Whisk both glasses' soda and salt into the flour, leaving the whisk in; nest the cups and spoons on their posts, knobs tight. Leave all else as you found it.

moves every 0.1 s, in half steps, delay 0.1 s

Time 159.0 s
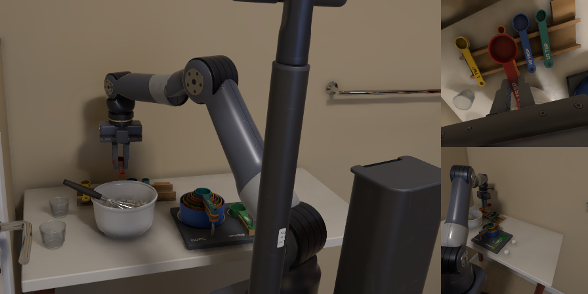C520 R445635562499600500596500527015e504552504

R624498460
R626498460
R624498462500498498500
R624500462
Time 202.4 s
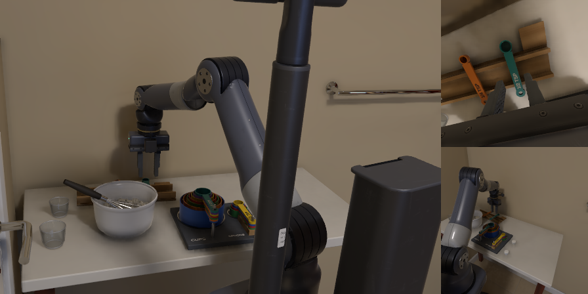C520 R457647577500600500596500527034e506558514

hold
hold
hold
R502524498500502500496
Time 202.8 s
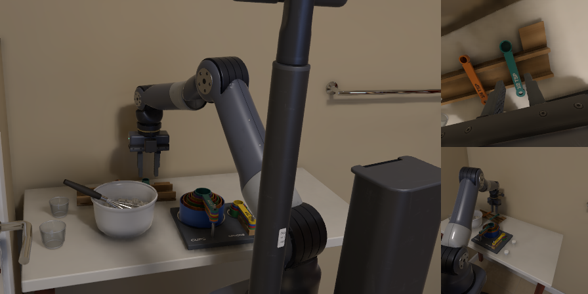C520 R457647577500600500596500527034e506558514

R503548496
R503548496
R503532496
R502518498
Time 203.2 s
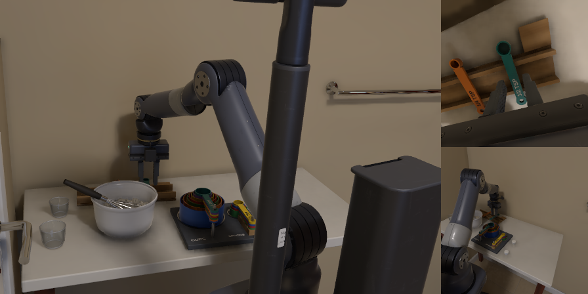C520 R457655576500600499597500526030e504560516

hold
hold
R502496498502500500478
hold
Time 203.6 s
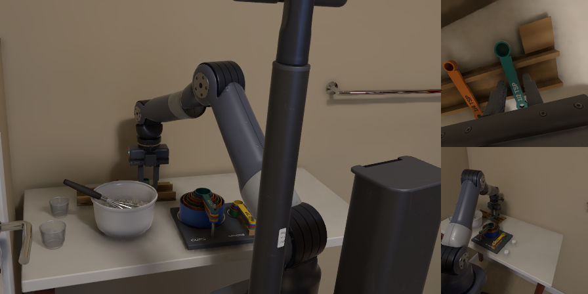C520 R457657576500600500597500526030e504560516

hold
hold
hold
hold
